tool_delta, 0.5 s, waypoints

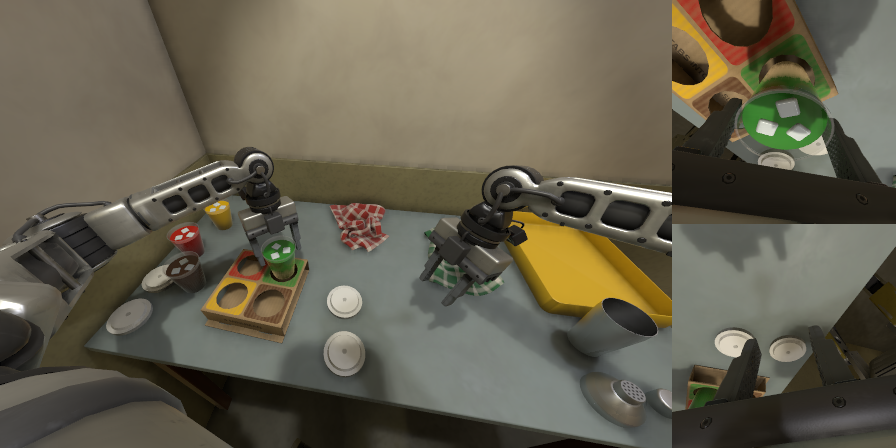R 190 374 250, -28 95 -14, 43 -1 -90, 48. L -133 409 369, 11 98 -17, 84 0 54, 80. Base. Camera 531, 0 66 75, 100 0 0

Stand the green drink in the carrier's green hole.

R500500500500500500500 L508500540500500500512 B500500500
